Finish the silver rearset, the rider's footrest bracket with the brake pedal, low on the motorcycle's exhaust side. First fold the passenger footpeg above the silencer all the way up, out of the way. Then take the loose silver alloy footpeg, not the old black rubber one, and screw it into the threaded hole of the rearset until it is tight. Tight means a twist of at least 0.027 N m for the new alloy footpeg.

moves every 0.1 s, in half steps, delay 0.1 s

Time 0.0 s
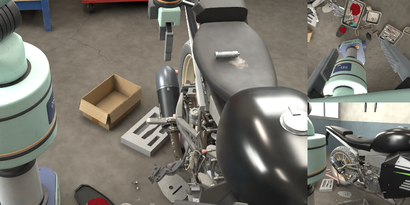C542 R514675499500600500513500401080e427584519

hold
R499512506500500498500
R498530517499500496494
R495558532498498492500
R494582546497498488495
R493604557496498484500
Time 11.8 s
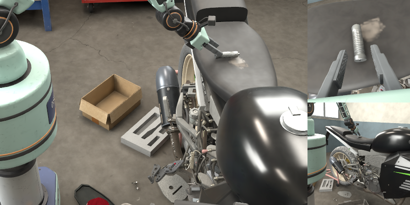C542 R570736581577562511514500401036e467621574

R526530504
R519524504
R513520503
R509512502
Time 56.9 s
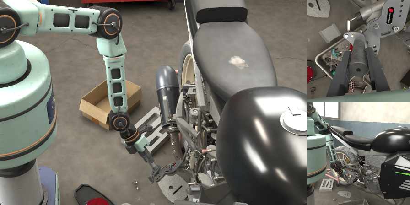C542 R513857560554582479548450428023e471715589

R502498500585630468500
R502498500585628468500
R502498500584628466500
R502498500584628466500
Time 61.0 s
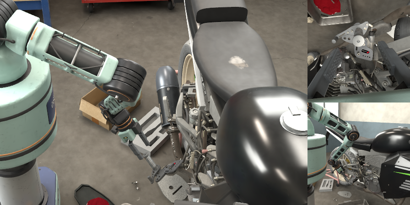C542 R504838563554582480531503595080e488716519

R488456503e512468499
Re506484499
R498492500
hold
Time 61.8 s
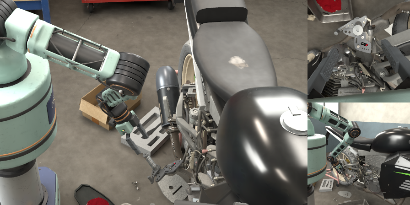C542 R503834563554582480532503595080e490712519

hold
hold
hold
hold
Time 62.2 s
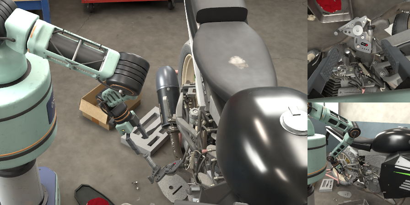C542 R503834563554582480531503595080e490712519

done
